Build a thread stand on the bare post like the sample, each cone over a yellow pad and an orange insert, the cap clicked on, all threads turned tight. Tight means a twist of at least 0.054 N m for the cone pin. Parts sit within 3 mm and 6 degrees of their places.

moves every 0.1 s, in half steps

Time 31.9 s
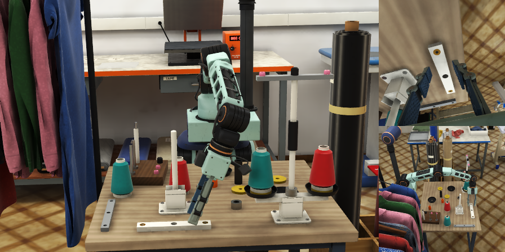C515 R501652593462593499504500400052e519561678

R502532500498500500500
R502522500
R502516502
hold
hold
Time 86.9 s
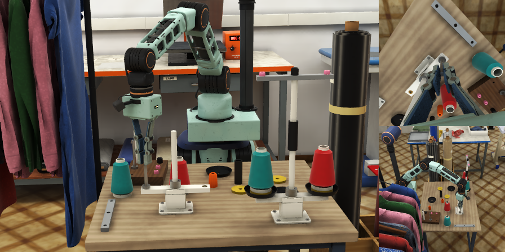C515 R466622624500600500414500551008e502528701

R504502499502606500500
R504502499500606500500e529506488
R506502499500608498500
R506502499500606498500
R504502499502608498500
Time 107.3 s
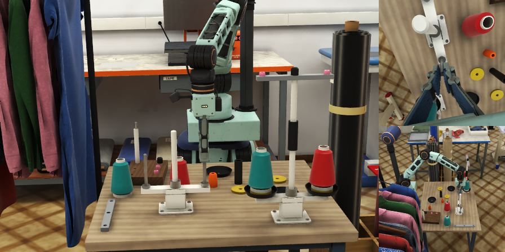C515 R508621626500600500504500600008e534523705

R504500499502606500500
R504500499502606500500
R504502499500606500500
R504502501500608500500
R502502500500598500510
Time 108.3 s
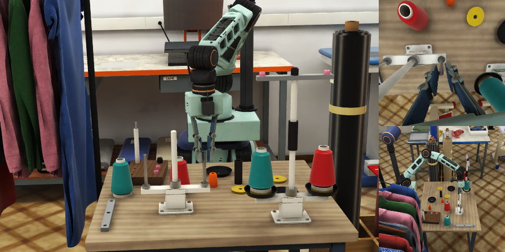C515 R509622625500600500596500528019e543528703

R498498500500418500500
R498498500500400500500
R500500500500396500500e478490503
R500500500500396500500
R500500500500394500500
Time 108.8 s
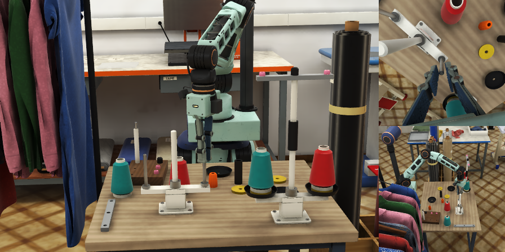C515 R509621625500600500549500587018e537524705

R500500500500396498500
R500500500500394498500
R500500500500396500500
R500498500500396500500
R500500500500396500500
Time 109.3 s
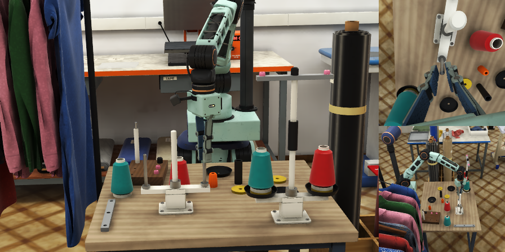C515 R509621625500600500455500589018e530522706

R498500500500396500500
R500500500500396500500
R500500500500398500500
R500500500500396500500
R500500500500396500500
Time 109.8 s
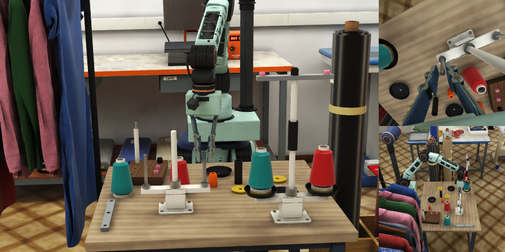C515 R509621625500600500400500503019e523521707

R500500500500396500500
R500500502500396498500
R500500502500394498500
R498500500500398500500
R500500498500398500500e486500500
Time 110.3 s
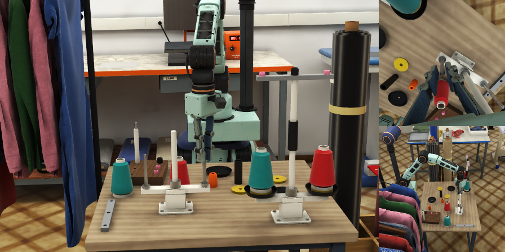C515 R509621626500600500442500419019e516520708

R500500500500396500500
R500500500500394500500
R500500500500396500500
R500500500500396500500
R500500500500396500500
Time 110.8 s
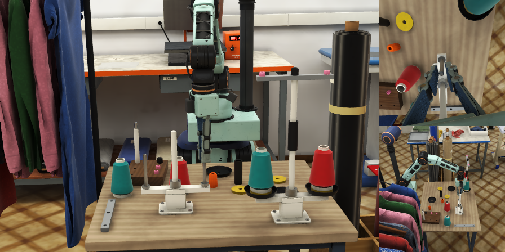C515 R509621625500600500536500407018e511520708

R500500500500396500500
R500500500500400500500
R500500500500428500500
R500500500500460500500
R500500500500482500500
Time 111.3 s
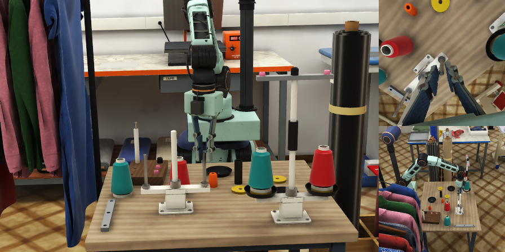C515 R509621625500600500588500453019e507521708

hold
hold
hold
R500500502500500498500
R500500502500500498481
hold
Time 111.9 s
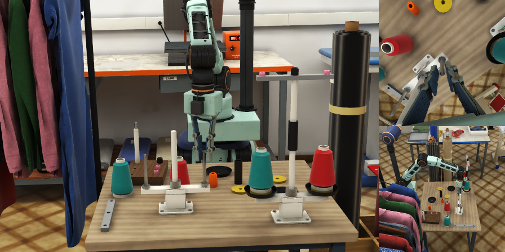C515 R509621626500600500591500458019e506521709

hold
R500500500
hold
hold
R500500500500508500500
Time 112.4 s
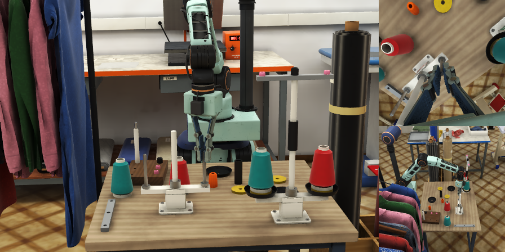C515 R509621626501600500591500457008e506521709

R500500500500544500500
R500500500500584500500
R500500500502602500500
R500500500502604500500
R500500500500608500500
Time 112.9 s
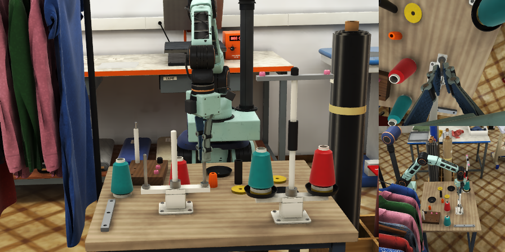C515 R509621626501600500540500408008e510520708

R500500502500606500500
R500500500502606500500
R500500500502606500500
R500500500502606502500
R500500500502606502500e530502496
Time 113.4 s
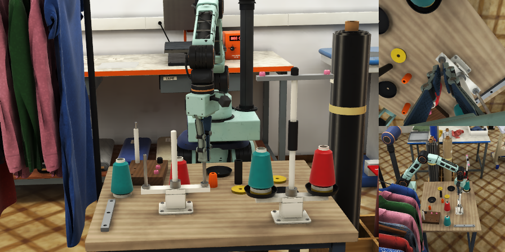C515 R509621626501600500445500416008e516520708

R500500500502608500500
R500500500502606500500
R500500502502606500500
R500502502502604500500
R502502502502606500500
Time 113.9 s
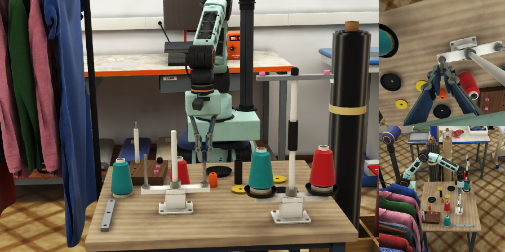C515 R508621626501600500400501501008e523520707

R502502500502608500500
R502502500502608500500
R502502502502606500500
R502502502502606500500
R502502500502606500500e531510494
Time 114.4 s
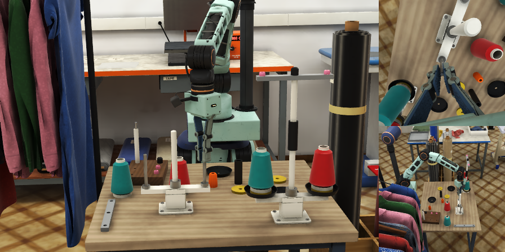C515 R508622626501600500447500585008e529522706

R502500500502606500500
R502500500502606500500
R502500500502606500500
R502502500502606502500
R502502500502608502500
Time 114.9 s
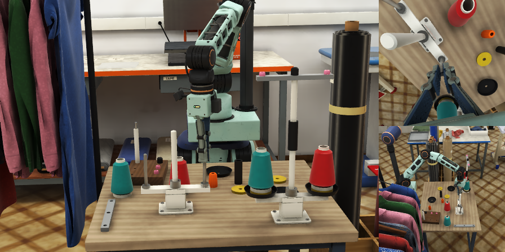C515 R508622626501600500542499591008e536524704

R502502500502606500500
R502502502502606500500
R502502502502600500510
R502502500502562500500
R500502500502522500500
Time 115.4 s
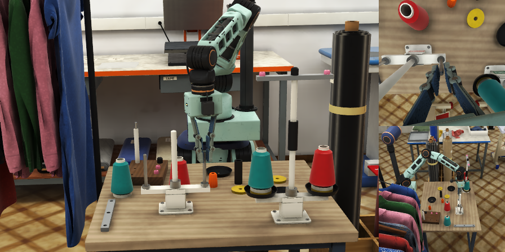C515 R509622626501600500596499527018e543527703

hold
R498498500500492500500
R498498500498456500500
R498500500498416500500
R500500500500400500500e480492505
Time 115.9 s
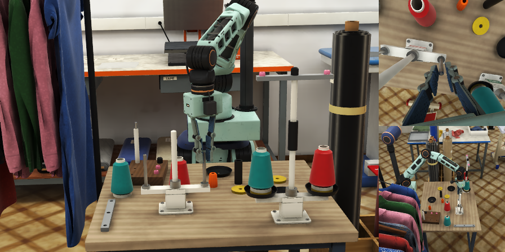C515 R509622626501600500584499555019e540526704

R500500498500398500500
R500498500498396500500
R498498500498396498500
R500500500500394498500
R500502500500394500500
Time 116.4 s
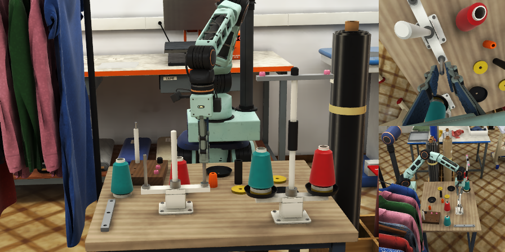C515 R509622626501600500512499599019e533523705

R500500500498396500500
R500498500498398500500
R500500500500398500500
R500500500500396500500
R500500500498396498500
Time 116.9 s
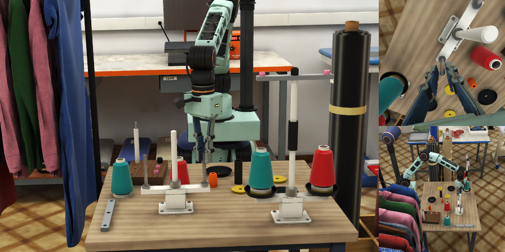C515 R509622626500600501424500565019e527521706

R500500500498394498500
R500500500500396500500
R500500500500396500500
R500500500500396500500
R500500500500396500500
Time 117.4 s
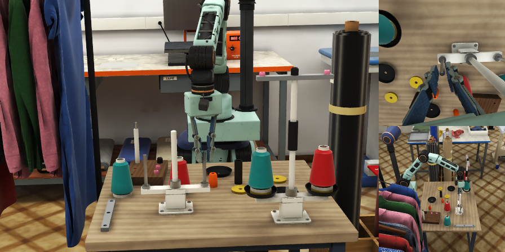C515 R509622626501600501407501464019e520520707

R500500500498396500500
R500500500498394500500e484498504
R500500500500396500500
R500500500500396500500
R498500500500396498500
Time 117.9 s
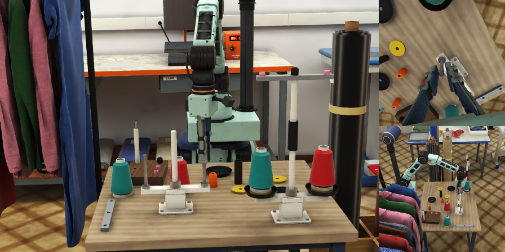C515 R509622626500600500478500402019e515520708

R500498500500396498500
R500500500500398500500
R500500502498396500500
R500500500498396500500
R500500500500400500500
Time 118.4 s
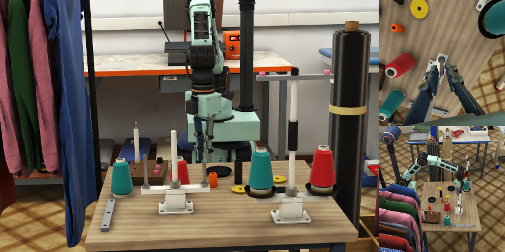C515 R509622626500600500569500428019e508521709

R500502500500430500500
R500500500500460500500
R500500500500482500500
hold
R500500500500500500500
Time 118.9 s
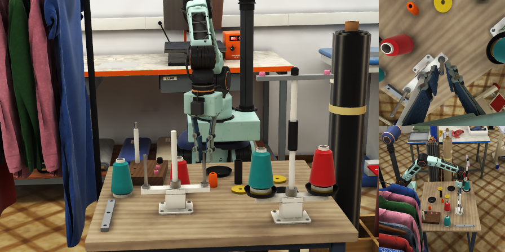C515 R509622626500600500590500457019e506521708

hold
R500500500
hold
R500500502500500500481
hold
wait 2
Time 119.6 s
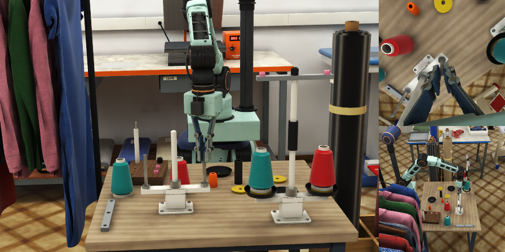C515 R509622626500600500590500457009e506521709

hold
hold
R500500500500508500500
R500500500500544500500
R500500500500584500500
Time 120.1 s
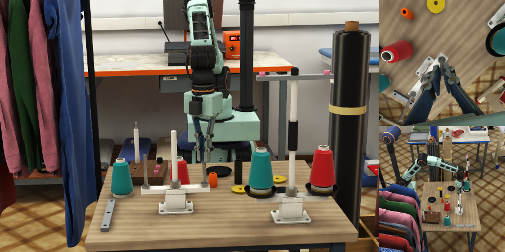C515 R509622626500600500579500438008e507521709

R500500500500602500500
R500500500500606500500
R500500500502606500500
R500500500502606500500
R500500502500606500500
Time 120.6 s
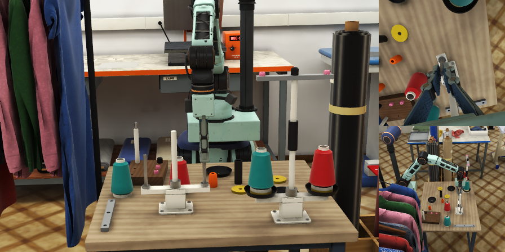C515 R509622626501600500491500400008e512520708

R500500502500606500500e530498498
R500500500502606500500
R500502500502606502500
R500500502502606502500
R500500502502604500500
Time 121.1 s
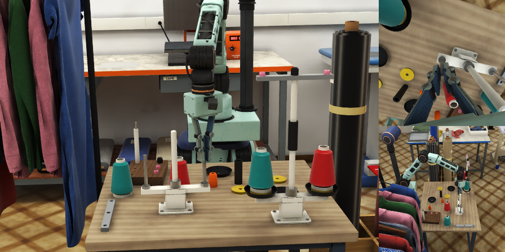C515 R508622626500600500411500454008e520520708

R500502500502604500500
R502502500502606500500
R502502500502606500500
R502502502502604500500
R502502502502608500500
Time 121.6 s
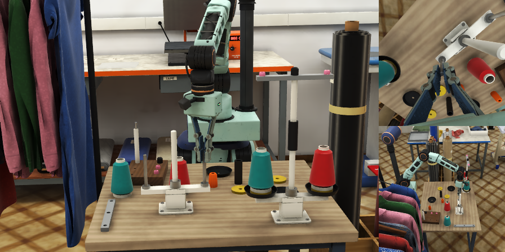C515 R508622626500600500408500540008e525521707

R502502502500608500500
R502502500500606500500
R502502500502606500500
R502502500502608500500e531510492
R502500500502606500500
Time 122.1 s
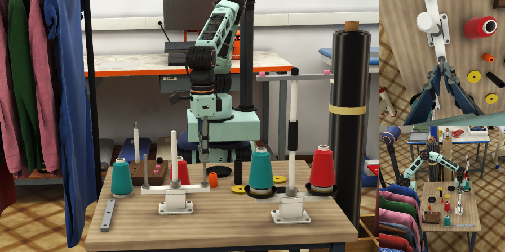C515 R508622626501600500484500599008e532523706

R502500500502606500500
R502500500500606500500
R502502502500606500500
R502502500502606500500
R502502500504606499500
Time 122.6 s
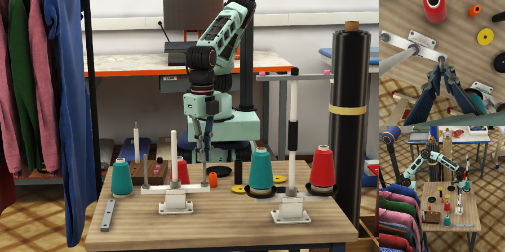C515 R508622626501600500575500566008e539525704

R502502500502596500510
R502502502502562500500
hold
R498500500500504500500
R498498500500494500500
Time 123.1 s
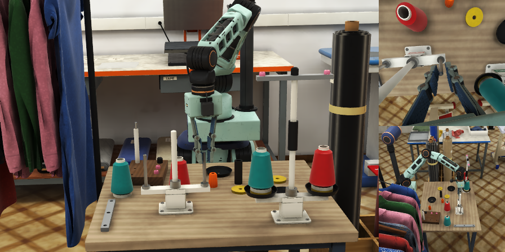C515 R509622626501600500597499525019e543527703

R498500500500456500500
R498502500500416500500e484492502
R500500500498398500500
R502498498498398500500
R498498500498396500500
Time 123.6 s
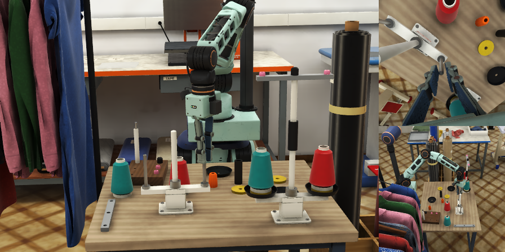C515 R509622626500600500549500587019e538525704

R498500500500396500500
R500500500500396498500
R502500500500396498500
R500500500498396500500
R500498500498396500500
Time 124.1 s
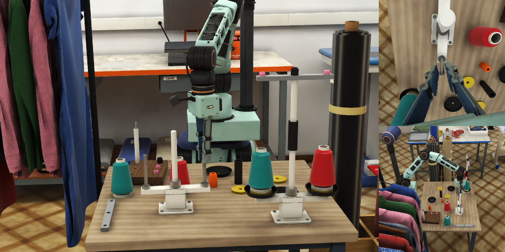C515 R509622626500600500454500589019e531522706

R500500500500396500500
R500500500500398500500
R500500500498396498500
R498500500498396498500
R498500500500396500500
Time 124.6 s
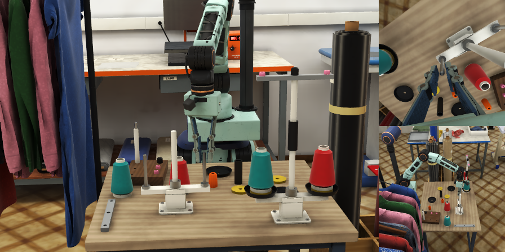C515 R508622626501600500401501512019e524520707

R500500500500396500500
R500500500500396500500
R500500500498394500500
R500500500498394500500e484500504
R500500500500396500500
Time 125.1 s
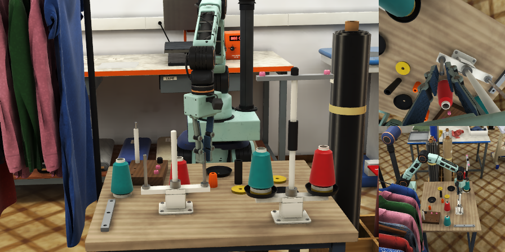C515 R508622626500600500435500424019e518520708

R502500500500396500500
R498500500500396500500
R500500500500396500500
R500500500500396498500
R500500500500398498500
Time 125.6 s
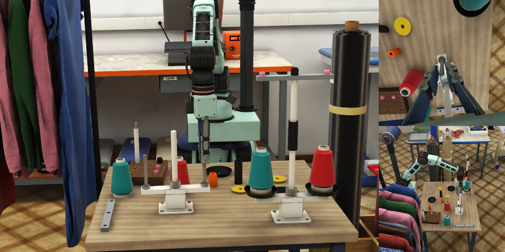C515 R509622626501600501517501401019e512520708

R500500500498396500500
R500500500498396500500
R500500500500400500500
R498500500500428500500
R500500500500458500500
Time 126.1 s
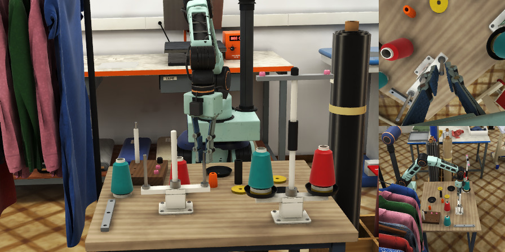C515 R509622626500600500587500450019e506521709

R500500500500482500500
hold
hold
hold
R500500502500498500500
R500500502500498500481
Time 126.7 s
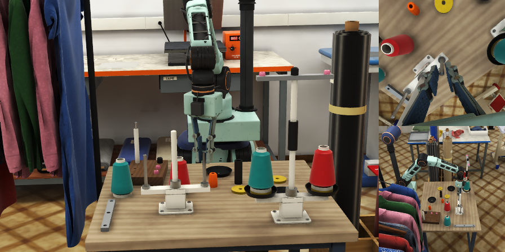C515 R509622626500600500591500458019e506521709

hold
hold
hold
hold
hold
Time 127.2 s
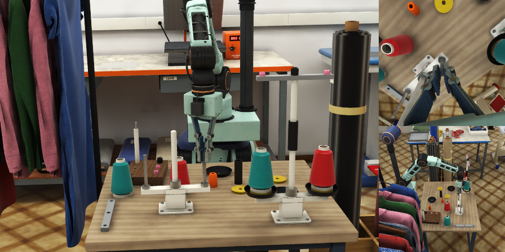C515 R509622626500600500591500458008e506521709

R500500500500508500500
R500500500500546500500
R500500500500586500500
R500500500500608500500
R500500500500612500500
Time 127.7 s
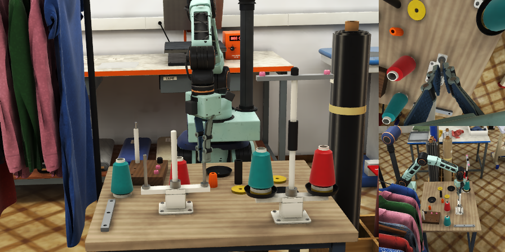C515 R509622626501600500547500412008e509520709

R500500500500610500500
R500500500502610500500
R500500500502610500500
R500500502502610500500e532498496
R500500502502610500500
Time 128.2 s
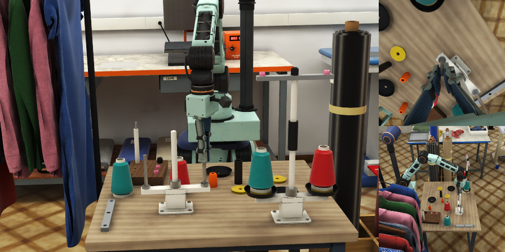C515 R509622626501600500448500415008e516520708

R502500502502610502500
R502500502502610502500
R502500502502610500500
R502500502502610500500
R502500502502610500500
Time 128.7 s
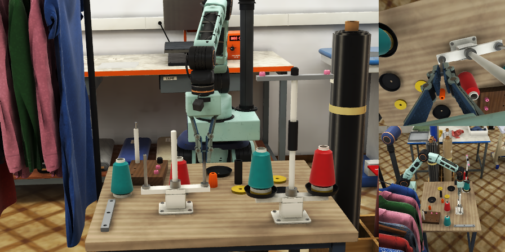C515 R508622626500600500400500501008e523520707

R502500502502610500500
R502500502502610500500
R502502500502610500500
R502502500502612500500
R502502502502612500500
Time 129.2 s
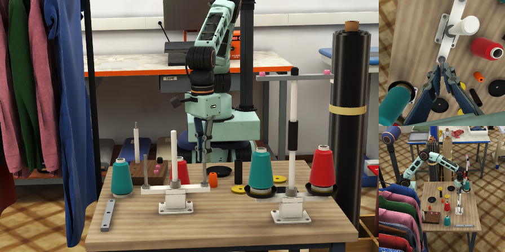C515 R508622626501600500450500587008e529522706

R502500502500612500500
R502500502502610500500
R504500499502610500500e533514491
R504502499502608500500
R504502501502610500500
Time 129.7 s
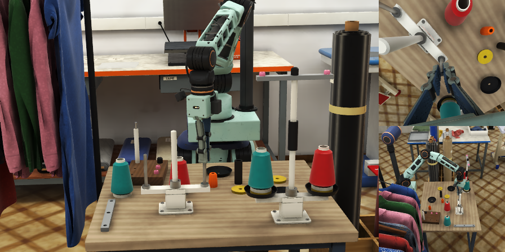C515 R508622626501600500548500587008e536524705

R502500502502610500500
R502500502502610500500
R502502502502610500500
R502502502504604499500
R502502502504578499500
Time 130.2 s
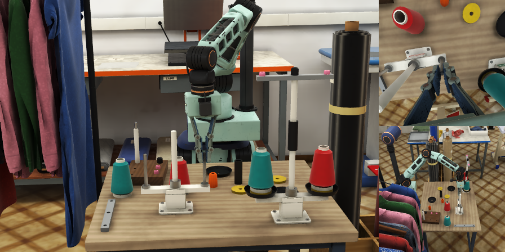C515 R508622626500600500600500508009e544528703

R502502502502544500500
R502502502500520500500
hold
hold
R502502500
